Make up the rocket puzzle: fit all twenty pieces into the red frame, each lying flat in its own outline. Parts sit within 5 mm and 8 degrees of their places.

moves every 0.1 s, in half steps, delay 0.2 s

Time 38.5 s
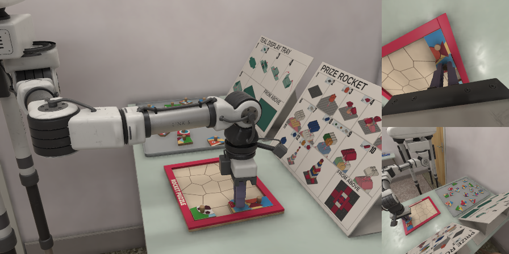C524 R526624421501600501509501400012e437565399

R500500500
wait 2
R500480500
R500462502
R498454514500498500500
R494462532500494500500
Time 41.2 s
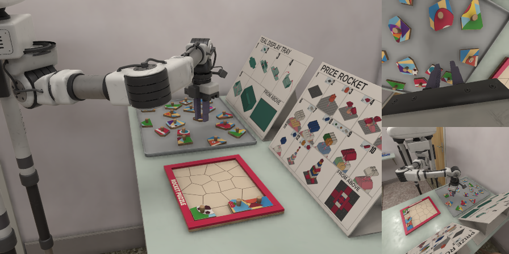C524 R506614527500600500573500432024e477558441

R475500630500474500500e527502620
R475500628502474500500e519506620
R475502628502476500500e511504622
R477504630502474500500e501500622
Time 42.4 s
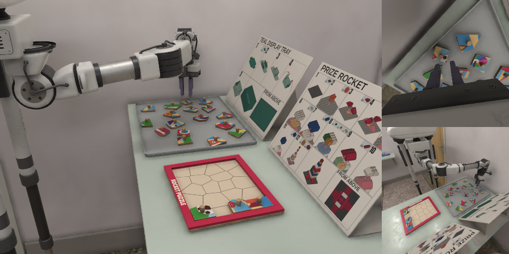C524 R492618599499600500597501474024e481561509

hold
hold
hold
R500512502
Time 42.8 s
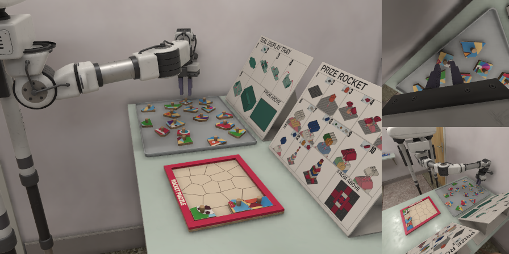C524 R492618602499600500597501476024e480562512

R500522504500498498500
R500530504
R498526502
R500520500
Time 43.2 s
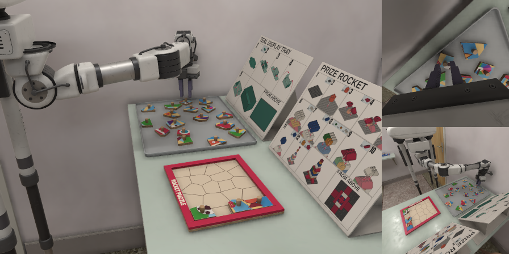C524 R492621602500600500597500477024e480563512

R500514500
R500508500
hold
hold
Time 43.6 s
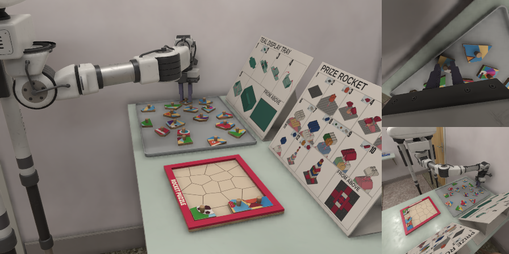C524 R492625602500600500597500477024e480565512

R500500500500500500476
hold
hold
hold
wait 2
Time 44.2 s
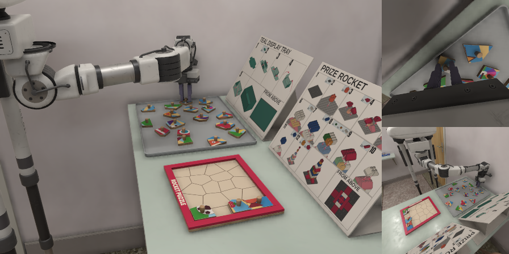C524 R492625602500600500597500477013e480565512

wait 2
R500480500
R500460496e500474496
R502450484500504500500e504468484
R504456466500512500500e510472468
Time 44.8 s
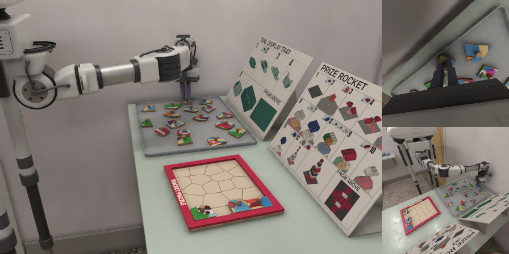C524 R492623603500600500597500477011e480565512

R509468442500520502500e519484442
R513478418500526502500e523486418
R515488394500534502500e525492396
R517494378500540500500e519490376
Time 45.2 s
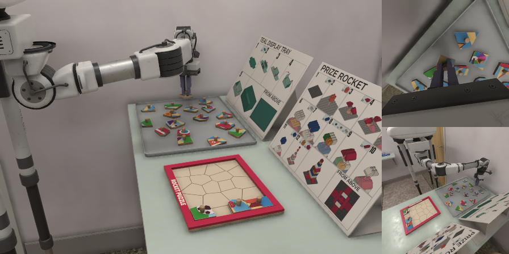C524 R493615594500600501595500468011e482559506

R517496368500542500500e513494372
R517502366498542502500e503496374
R517500368498542502500e493492372
R517502366498542502500e485498376
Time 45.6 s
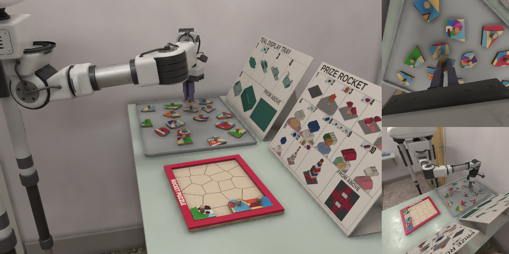C524 R496614570501600501583500444011e486558483

R519498366500542500500e475494374
R517500368500542500500e467496378
R517500368500542500500e459496382
R517500368500542502500e453496389
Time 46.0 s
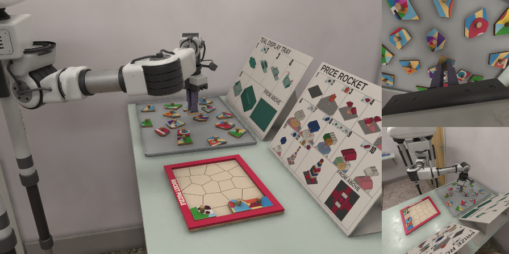C524 R500614543500600501563500422011e483557457

R517500368500542502500
R517500368498542502500
R517500368498542500500e435500405
R517500368498542500500e431494413
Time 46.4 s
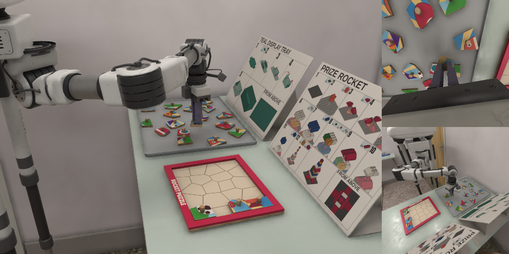C524 R503614517500600501538501408011e473556434

R517500368500542500500e427496419
R517500368500542500500e425500425
R517502368500542500500e427502435
R517500368498542500500e429502443
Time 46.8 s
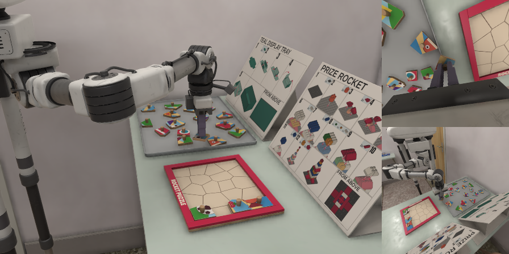C524 R506614491500600501510501400011e459556416

R517500368498542502500e433502451
R517500368500542500500e436500459
R517502368500542500500e438500463
R517504368498542500500e444502469
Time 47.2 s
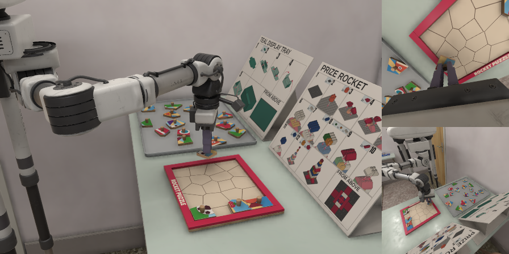C524 R510614465500600500480500402011e445557404

R517506368498542500500e452506475
R517508370500542500500e462508482
R515510382500538500500e468504486
R513512402498532500500
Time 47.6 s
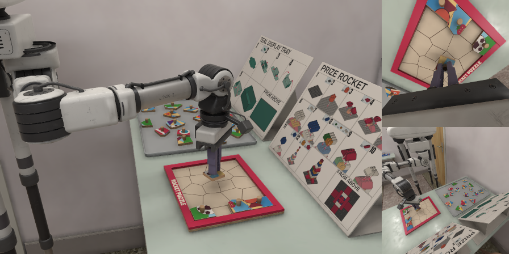C524 R513615438500600501453500412011e433557398

R511510428498522500500
R507508450498514500500
R504504474500508500500
hold
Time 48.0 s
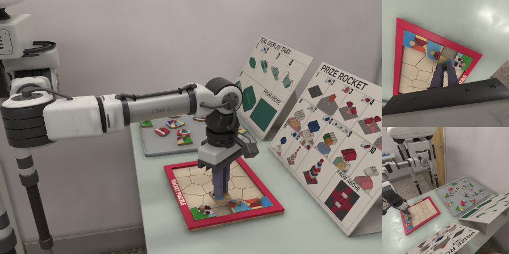C524 R515617420499600501436500423011e428559395

hold
hold
R500508500498500498500
R500516500
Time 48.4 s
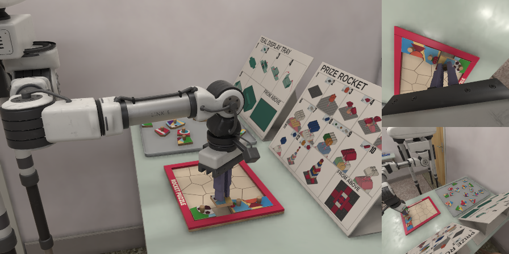C524 R516617418499600500434500425011e428560395

R500522500
R500522500500498500500
R500522500
R500520500
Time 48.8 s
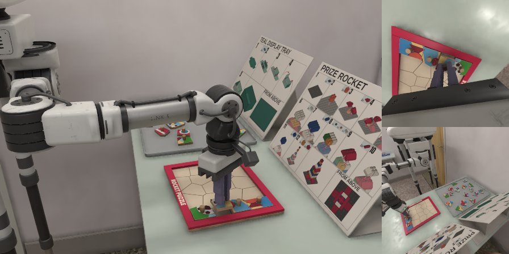C524 R516620418500600500434500425011e428561395

R500516498
R500510496e500498500
hold
hold
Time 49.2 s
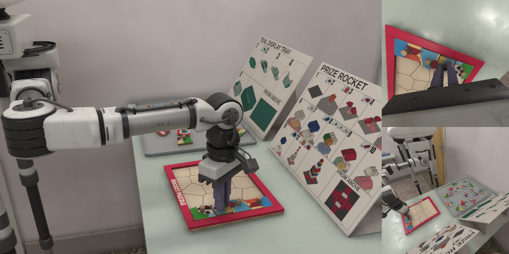C524 R516624418500600500435500424011e428563395

R500502500
hold
hold
R500502500500500500513
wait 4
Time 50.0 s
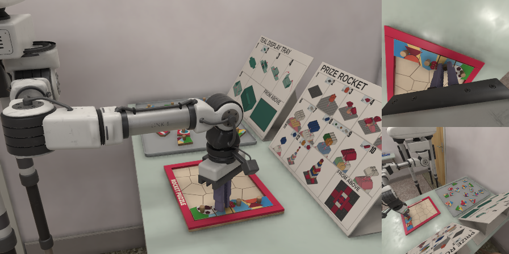C524 R516624418500600500435500424011e428562395

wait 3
R500480500
R500462502
R498454514
R494460534
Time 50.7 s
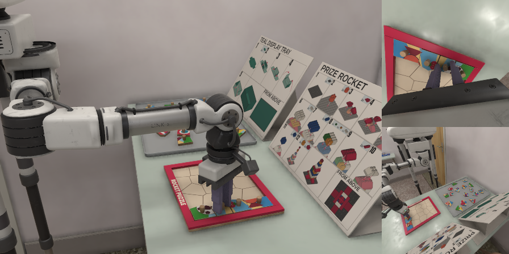C524 R516623418500600500435500424024e428562395

R487472560e504478504
R481480584500498500500e510480506
R477490608e516486508
R475494624500496500500e530490514
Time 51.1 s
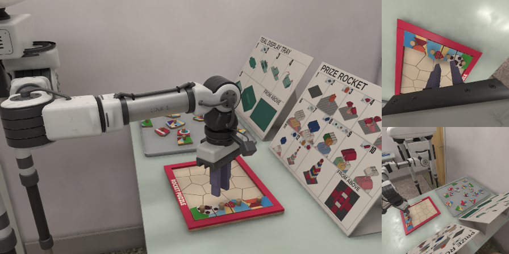C524 R515615424500600500435500424024e428558395

R473498632e538492518
R471498632e544490522
R471500632502498500500e552492529
R471500634502496502500e560494535
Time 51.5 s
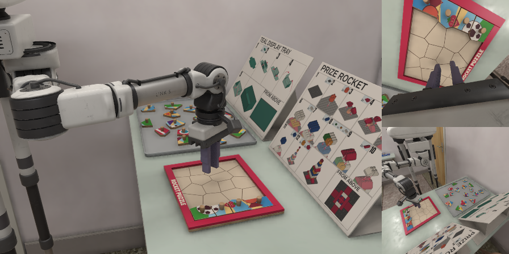C524 R510614447501600499436500423024e433556398

R471500634e568494543
R471500634500496500500e571492551
R473500632e573494557
R473500632502496500500e575494567
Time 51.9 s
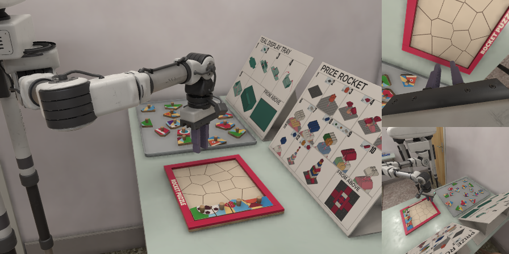C524 R504614473500600499438499422024e445554405

R473500634e575490575
R471500634502496500500
R471500632
R471500632500496500500e569496601
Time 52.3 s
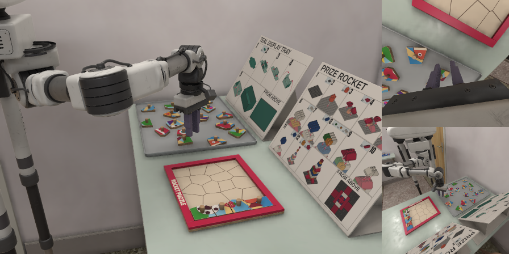C524 R498614500500600500439500420024e460552418

R471500632e563494607
R471500634502496500500e555492615
R473500632
R471500632502498500500
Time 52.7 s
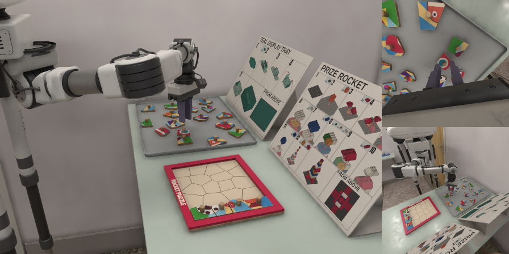C524 R492614526500600499441499419024e474551438

R471502632500498500500e533504626
R471504634500496500500e523502630
R471508634e513504630
R471512630502496500500e505514626
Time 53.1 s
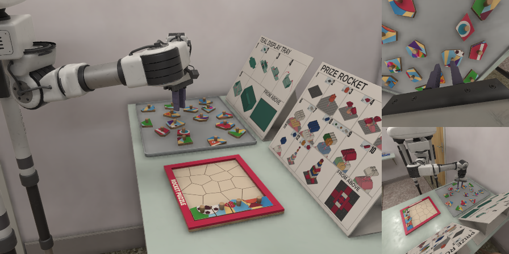C524 R486614553500600499443499418024e483551462

R475516616e497514614
R479516598e491512598
R485514572
R489510550502498500500
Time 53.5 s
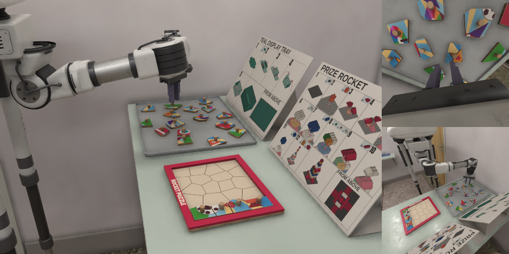C524 R481616578499600499445499417024e485553488

R496506524
hold
R502500500
hold
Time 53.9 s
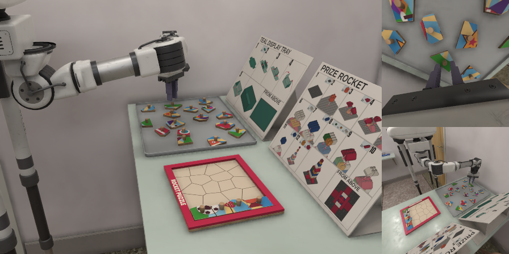C524 R478618589499600500445499416024e483555499

hold
R500512502500500498500
R500522502500498498500
R498528502
R500526500
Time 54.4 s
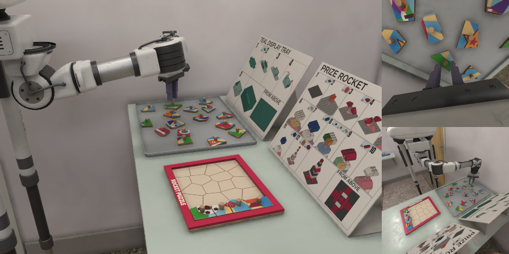C524 R479619589500600500445500416024e483555499

R500520500
R500516500
hold
hold
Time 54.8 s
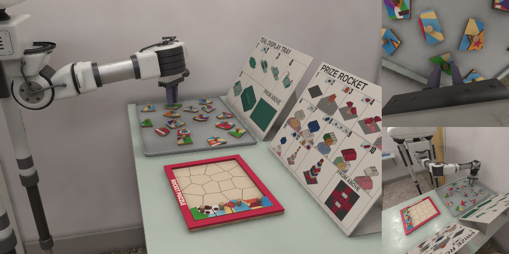C524 R479624590500600500446500416024e484558499

hold
R500500500500500500476
hold
hold
hold
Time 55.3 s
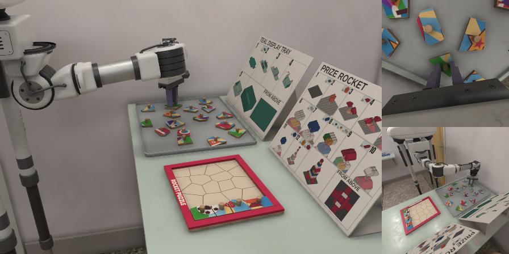C524 R479625590500600500446500416024e484559499

hold
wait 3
R500480500
R500460498e498474496
R502450484500494500500
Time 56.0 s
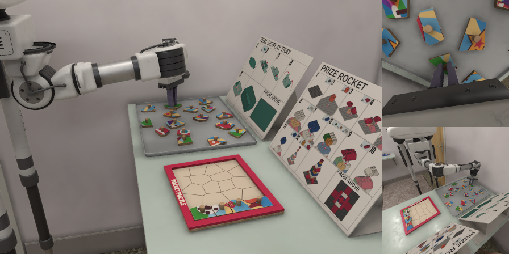C524 R479625590500600500446500416011e484559499

R504456466500488500500
R509470440500480500500
R513478418500474500500e509486418
R515488392498466500500e507490394
